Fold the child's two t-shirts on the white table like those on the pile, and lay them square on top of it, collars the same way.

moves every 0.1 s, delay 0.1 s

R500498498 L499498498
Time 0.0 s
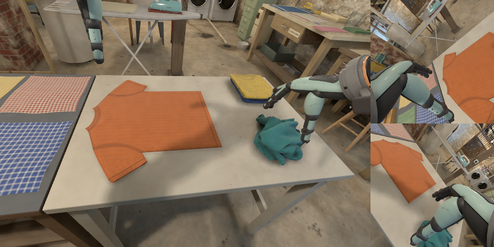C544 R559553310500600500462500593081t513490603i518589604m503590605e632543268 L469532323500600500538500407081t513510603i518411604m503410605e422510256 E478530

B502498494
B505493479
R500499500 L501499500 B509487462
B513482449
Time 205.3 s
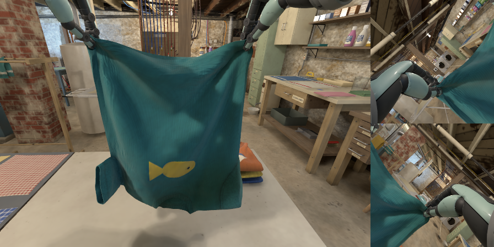C524 R532500333476581553468442575000t513536606i518543606m504540607e583541291 L463499330515581556477558422000t514468605i519457606m505460605e420545285 E497509

B520538501
B524547501
B527552500
B529553500
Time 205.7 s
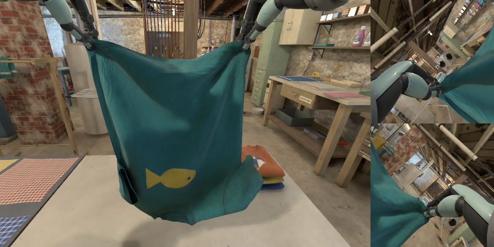C524 R531500333477582553468443575000t513536606i518543606m504540607e585541290 L462500330516582556477558422000t514468605i519457606m505460605e422545284 E497509

R502498497500500500500 B528552501
B525549501
B522542500
B518533500
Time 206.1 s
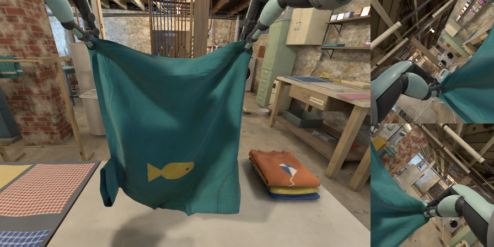C524 R532500333477582552467443575000t513536606i518543606m504540607e587541289 L463500330516581556478558422000t514468605i519457606m505460605e424544283 E497509

R505498497 B512522500
B505510500
hold
hold
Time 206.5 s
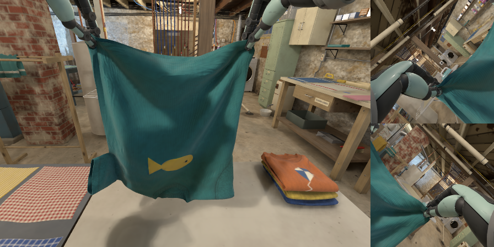C524 R532500332477582553468443575000t513536606i518543606m504540607e587541289 L464499329516581556477558422000t514468605i519457606m505460605e424544283 E497509

hold
hold
hold
hold
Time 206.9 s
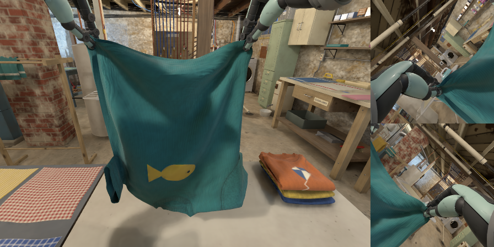C524 R532500333477582553467443575000t513536606i518543606m504540607e586541290 L463500330516582556477558422000t514468605i519457606m505460605e423544284 E497509

hold
hold
hold
hold
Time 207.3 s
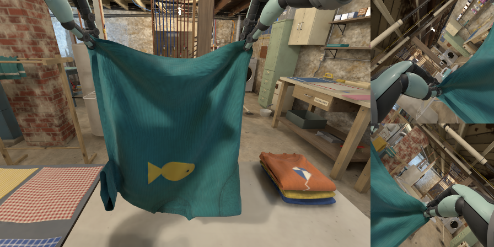C524 R532500333477582553468443575000t513536606i518543606m504540607e585541290 L463499330516581556477558422000t514468605i519457606m505460605e422544284 E497509

hold
E502508
E505531
E509558
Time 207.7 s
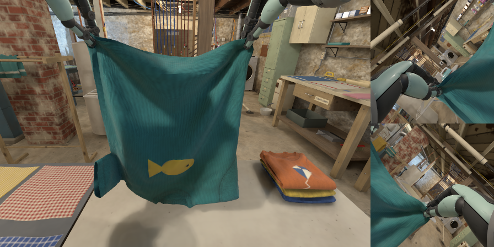C527 R532499333477582553468443575000t513536606i518543606m504540607e586540289 L464498330516582556477558422000t514468605i519457606m505460605e423543284 E497511

E511574
E510568
hold
hold
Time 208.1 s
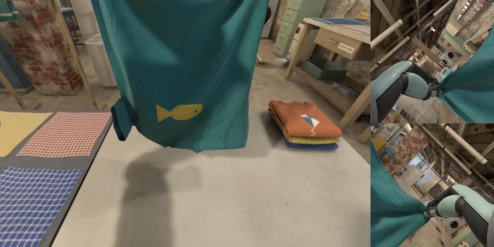C543 R537492333480582554471443577000t513536606i518543606m504540607e589533288 L468491333519581555474558423000t514468605i519457606m505460605e425536289 E500527

hold
hold
hold
hold
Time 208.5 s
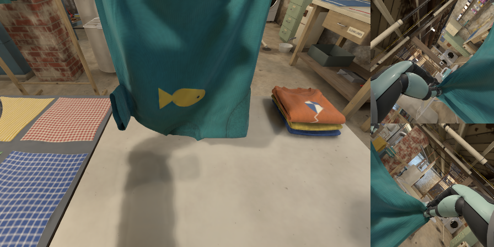C544 R537491333480582554471443577000t513536606i518543606m504540607e589532288 L468491334519581555473558423000t514468605i519457606m505460605e426536290 E500528

hold
hold
hold
hold
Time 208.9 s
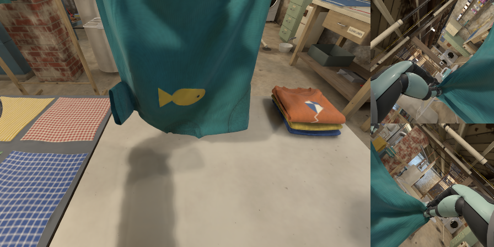C544 R537491333480582554471443577000t513536606i518543606m504540607e589532288 L468491334519582555473558423000t514468605i519457606m505460605e426536290 E500528

hold
hold
R499498499 L499498497
R494499503501498501500 L496498491499499500500
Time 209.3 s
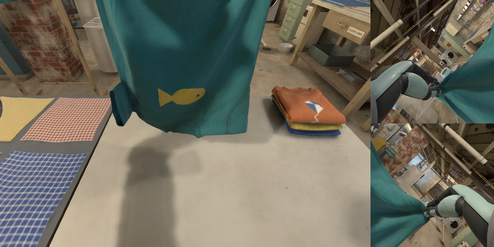C544 R537491334480582554471443577000t513536606i518543606m504540607e589532288 L468491334519582555473558423000t514468605i519457606m505460605e425536290 E500528

R489499508503496501500 L492499485498498500500
R486499510503496501500 L489499482498498501500
R484499510503496502500 L488498482498498501500
R483499510504495502500 L489498481497498500500m499507497
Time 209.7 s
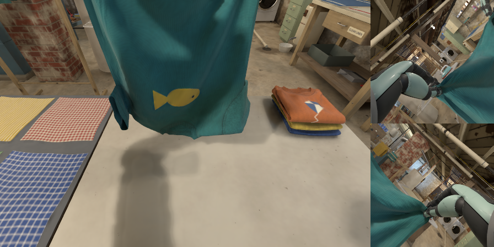C544 R531491338475579555468439573000t513536606i518542606m504541607e584535290 L464491327516583553475556421000t514468605i519457606m505460605e419533287 E500528

R483499511504495502500 L489499480497498500500
R483499511504495502500 L489498480497498501500
R482499511504495502500 L489498480497497501500e484493490
R481499511504494503500 L489498480497497501500e483492488
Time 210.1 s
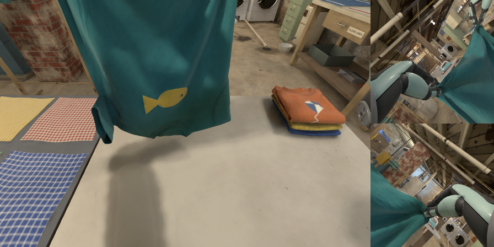C544 R523492344468575557464434567000t513536606i518542605m504541607e578538292 L459491319514585550478552417000t514468605i519457606m505461605e410528282 E500528

R481499511504494503500 L490499481497498501500e480489484
R480499510504494502500 L490498481497498501500e478488480
R479500510505494502500 L491499481496497500500e481490482
R479499509505494503500 L492499482496497500500
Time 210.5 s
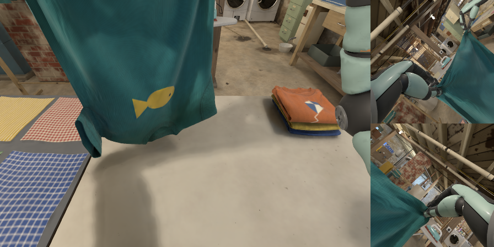C544 R513492349460571558461429559000t513536606i518542605m504541607e572541294 L455492311511588547481548414000t514468605i519457606m505461605e401523273 E500528

R479500510504494503500 L494499484497497501500
R478500509505493503500 L496498485497497501500
R478500508505494503500 L497499486496497501500
R478500507504495503500 L498499487496498501500
